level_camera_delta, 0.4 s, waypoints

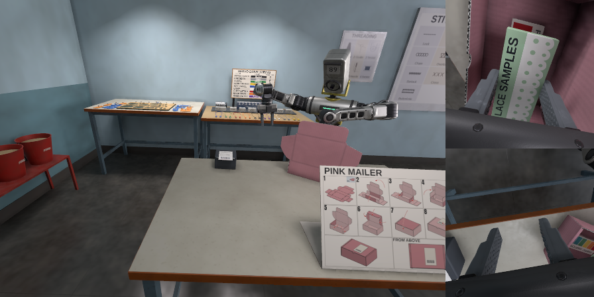R 292 328 1216, 11 99 -8, 99 -10 11, 50. L 528 422 978, 0 100 0, -53 0 -84, 53. Base. Camera 541, 1 39 92, 100 -4 0

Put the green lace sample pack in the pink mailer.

R500500500 L501529499500500500488 B500500500
